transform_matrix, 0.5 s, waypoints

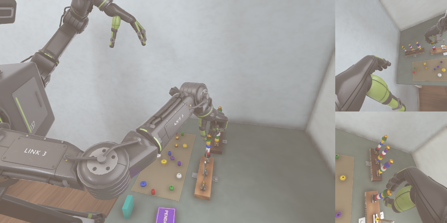R 658 -111 141, 0 0 -100, 89 45 0, 21, tips 15 29 124, 23 65 126, 6 65 125, -10 40 67, -21 39 59. L 425 141 438, 0 0 -100, -100 0 0, 96, tips 15 12 123, 21 -106 124, 4 -106 125, -13 -107 122, -28 -104 102. Base. Camera 393 -632 544, 19 86 -47, 97 -24 -4
right matrix: -0.451 0.893 0.000 0.658 0.893 0.451 0.000 -0.111 0.000 0.000 -1.000 0.141; gripper: 0.021; thumb: 0.015 0.029 0.124; index: 0.023 0.065 0.126; middle: 0.006 0.065 0.125; ring: -0.010 0.040 0.067; little: -0.021 0.039 0.059
left matrix: 0.001 -1.000 -0.001 0.425 -1.000 -0.001 0.000 0.141 0.000 0.001 -1.000 0.438; gripper: 0.096; thumb: 0.015 0.012 0.123; index: 0.021 -0.106 0.124; middle: 0.004 -0.106 0.125; ring: -0.013 -0.107 0.122; little: -0.028 -0.104 0.102
base: 0.000 0.000 0.000

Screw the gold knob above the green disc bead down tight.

right matrix: -0.493 0.870 -0.004 0.658 0.870 0.493 -0.005 -0.111 -0.003 -0.006 -1.000 0.142; gripper: 0.013; thumb: 0.015 0.033 0.124; index: 0.023 0.059 0.126; middle: 0.006 0.060 0.125; ring: -0.010 0.040 0.066
left matrix: 0.001 -1.000 -0.002 0.425 -1.000 -0.001 -0.001 0.141 0.001 0.002 -1.000 0.438
